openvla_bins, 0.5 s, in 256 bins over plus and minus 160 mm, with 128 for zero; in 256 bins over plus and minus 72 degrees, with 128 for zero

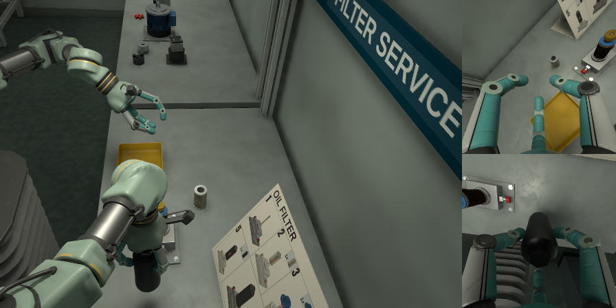R -183 223 791, -11 73 68, -20 65 -73, 51, tips 0 -34 146, 30 17 146, -28 16 146. L -218 -86 1049, 69 62 38, -19 66 -73, 41, tips 0 29 146, 25 -15 146, -25 -15 146. Base. Camera 931, 10 -72 -68

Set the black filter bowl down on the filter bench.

122 173 171 123 169 167 65 128 128 128 128 127 127 128 128 128 128 128 128 128 128 128 75 128 128 128 128 128 128 128 128 128 128 128 128
